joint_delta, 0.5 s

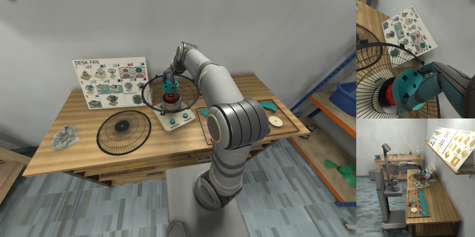R joints -24 9 -18 89 21 50 -32, 525 113 223, 0 -2 -100, 86 50 -1, 80, tips 13 -10 103, 18 83 105, 3 83 105. Torso joints 492. Base. Head -9 53. Camera 13 148 607, 60 -9 -79, -15 -99 0

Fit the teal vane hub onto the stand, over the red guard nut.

R504505506547516452477485t500521504i500486501m501491500
